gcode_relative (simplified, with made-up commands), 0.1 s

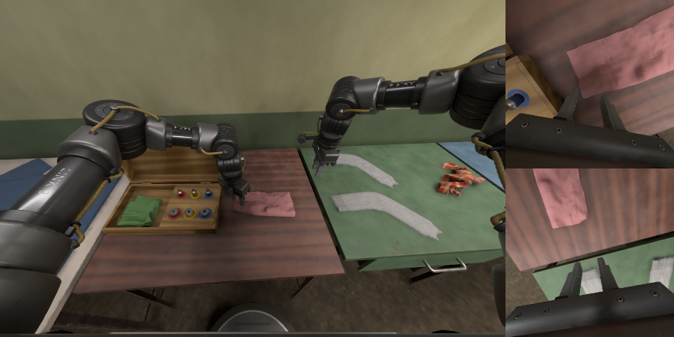R 583 -246 173, 0 0 -100, 100 1 0, 29. L 519 60 69, -1 -6 -100, -59 -81 6, 40. Base. Head 0 45. Camera 132 0 632, 71 0 -71, 0 -100 0

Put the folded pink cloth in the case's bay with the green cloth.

T2 G91 G1 X1.3 Y0.8 Z0.8 A0.3 B0.0 C4.0 S39.9
